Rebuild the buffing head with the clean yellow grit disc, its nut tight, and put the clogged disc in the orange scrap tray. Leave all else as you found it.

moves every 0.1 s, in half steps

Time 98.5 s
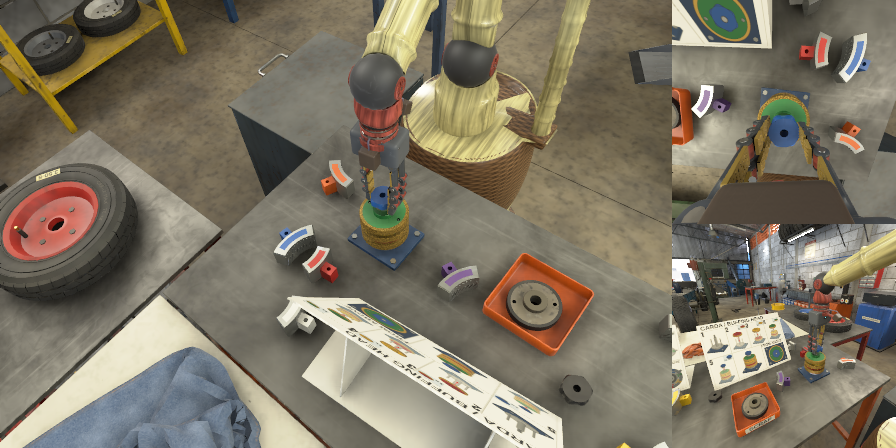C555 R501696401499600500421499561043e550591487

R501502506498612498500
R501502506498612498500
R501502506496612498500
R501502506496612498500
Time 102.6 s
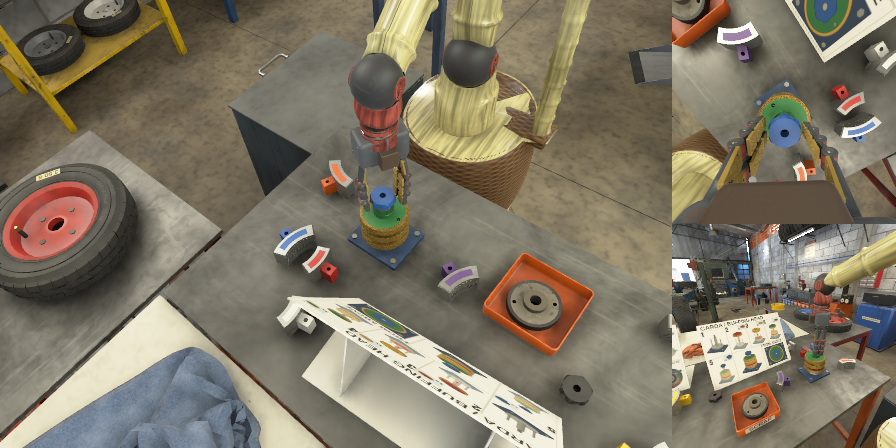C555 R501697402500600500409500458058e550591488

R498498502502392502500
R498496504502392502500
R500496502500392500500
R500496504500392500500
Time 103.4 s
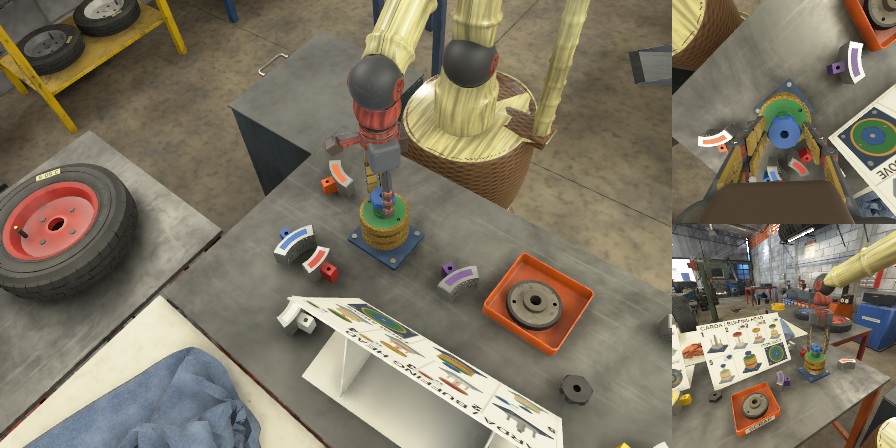C555 R501697402500600500523500403058e550591487

hold
hold
hold
hold
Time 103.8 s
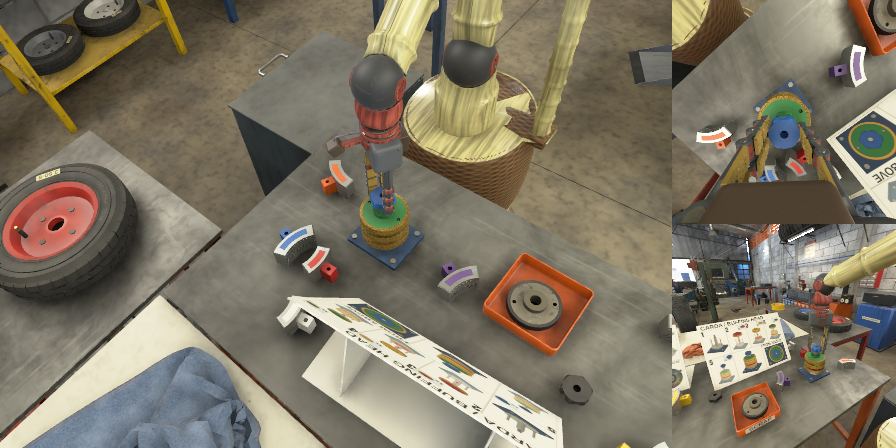C555 R501697402499600500526500403043e550591487

hold
R498498504500530498500
R498498504498564498500
R498498504498588498500
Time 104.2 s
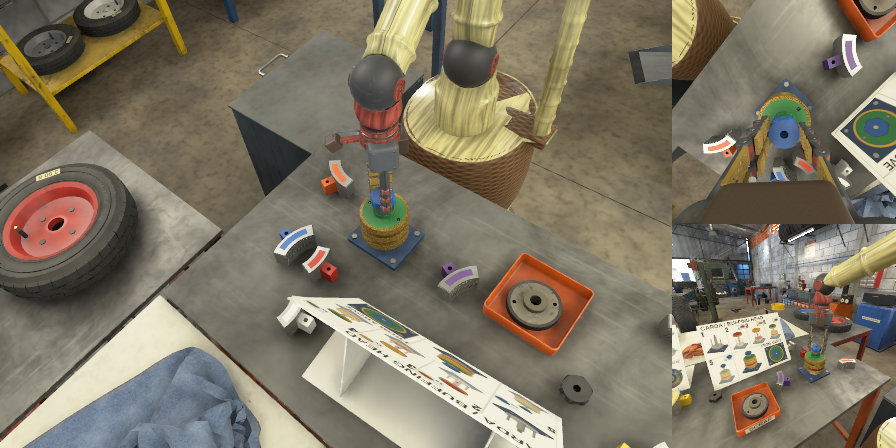C555 R501697402500600500511500401043e550591487

R498498504498602500500
R498498504498608500500
R498498504498610498500
R498498504498610498500
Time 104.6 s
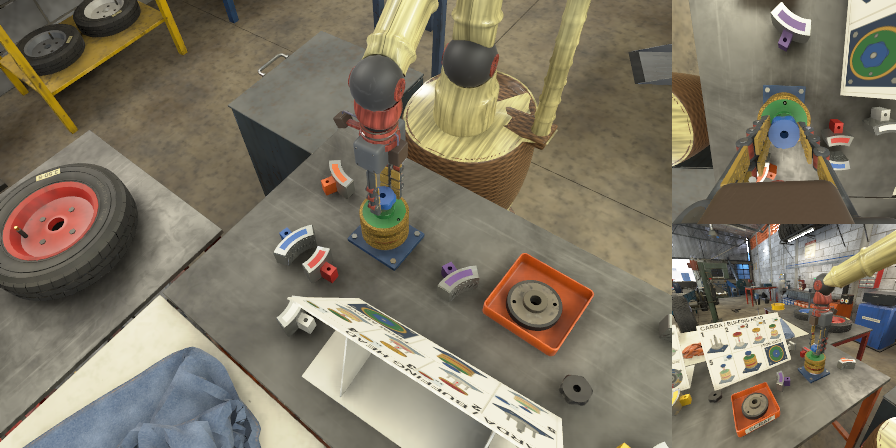C555 R501697401500600500441500419043e550591487

R499498506500610500500
R499498506500610498500
R499498506500610498500
R501498506500610498500
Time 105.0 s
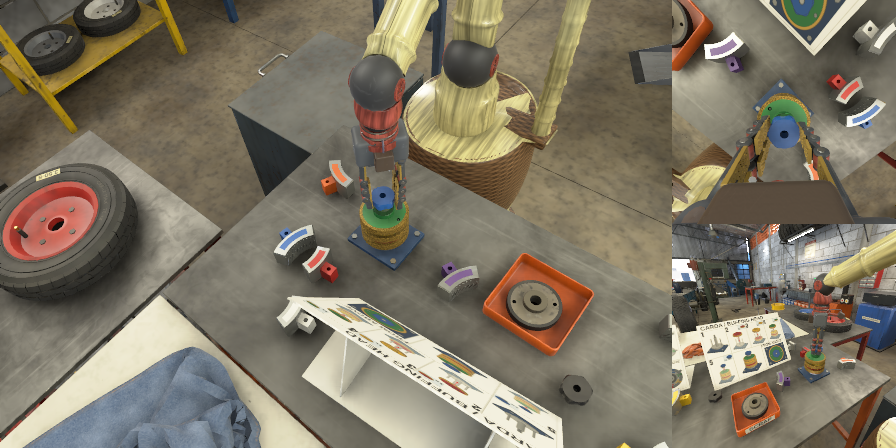C555 R501697401500600500401500487043e550591487

R501498506500610498500
R501498506498610498500
R501498506498610498500
R501498506498610498500
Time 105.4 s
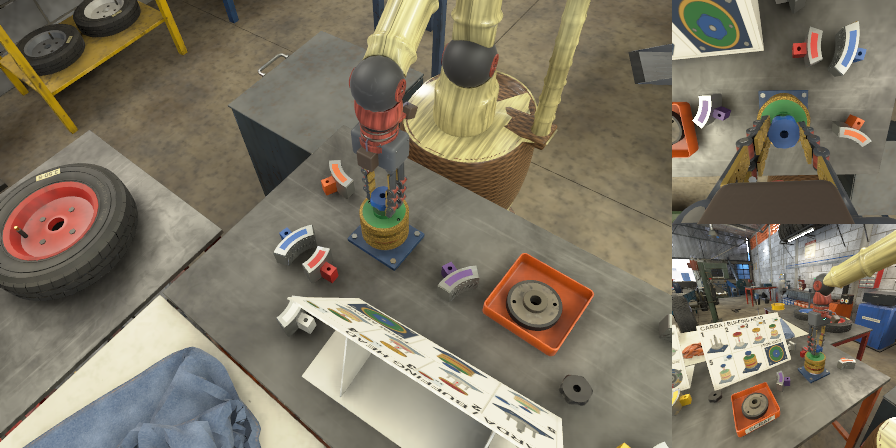C555 R501697401499600500429499571043e550591487

R501498506498610498500
R501498506496610498500
R503498506496610498500
R503498506496610498500
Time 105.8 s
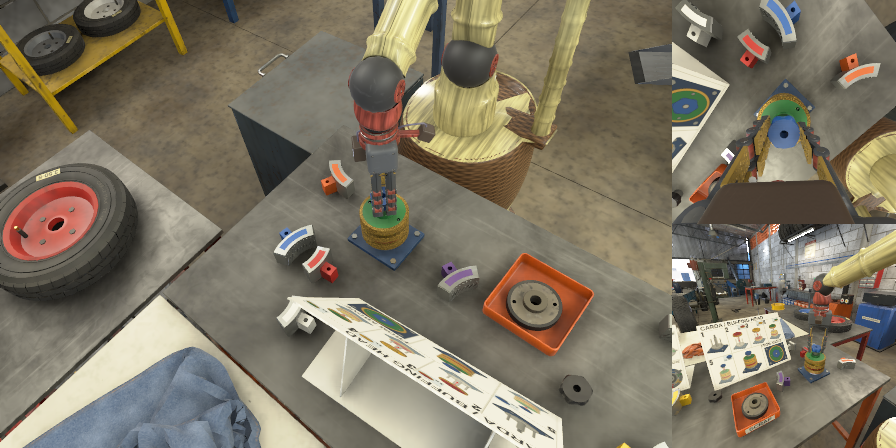C555 R501697401499600501492499600043e550591487

R502498504496610498500
R502498504496610498490
R502498504498610498500
R502498504498610500500
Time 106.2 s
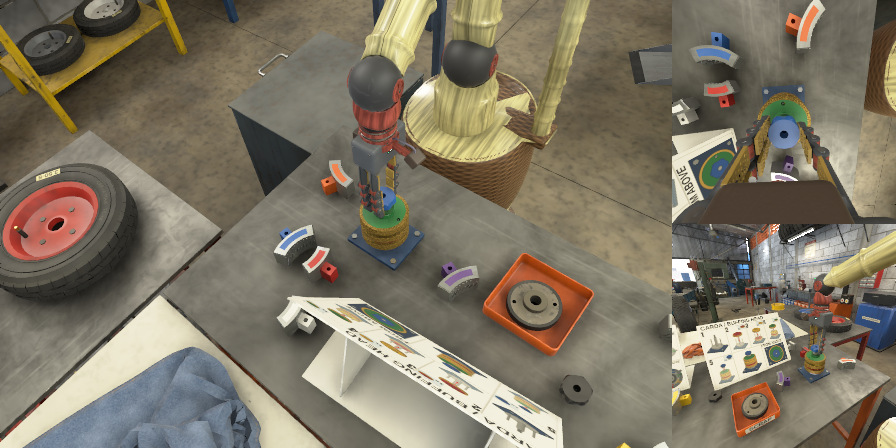C555 R501697402500600500574500567042e550591487

R502498504498610500500
R502498504498610500500
R502498502498604500515
R500498502498576500500
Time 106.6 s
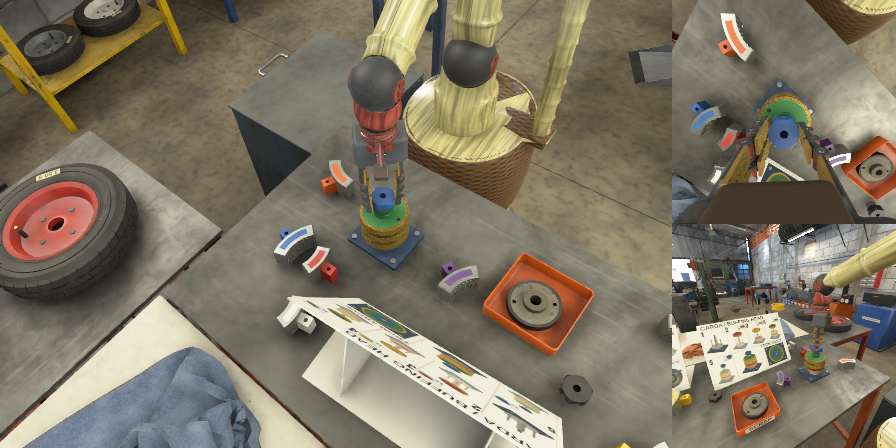C555 R501697402500600501600500495042e550591487

R500498502498544500500
R500498502498520500500
hold
hold
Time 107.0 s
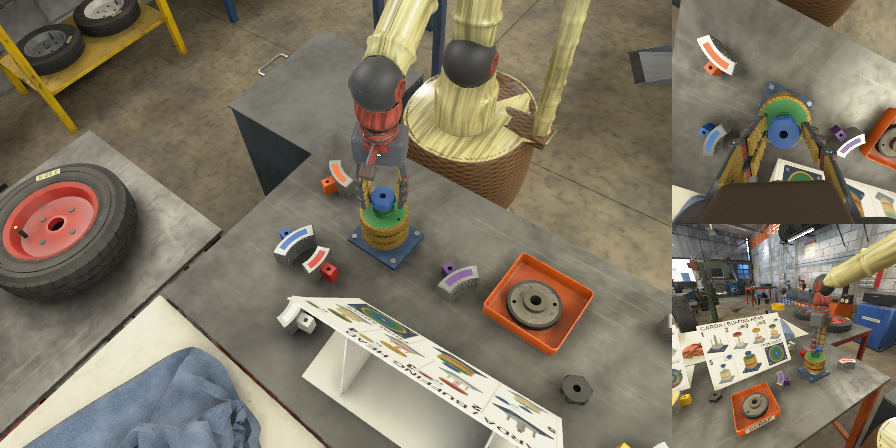C555 R501697402500600500597500474058e550591487

hold
hold
hold
R500496504500470500500
R500496504500438500500
